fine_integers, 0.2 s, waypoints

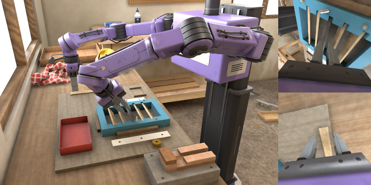R 593 -287 854, 0 0 -100, -22 -98 0, 48. L 489 53 871, -60 -14 -79, 80 -17 -57, 15. Base. Camera 813 788 1309, -42 -80 -42, -88 47 -1
59260,-28675,85443,-31197,3497,-11,4833,48903,5259,87050,-20396,-17898,8174,1533,0,0,0

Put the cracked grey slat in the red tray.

59275,-28566,85419,-31258,3384,5,4833,47033,5577,84450,-20265,-18041,8050,1533,3,-1,-1
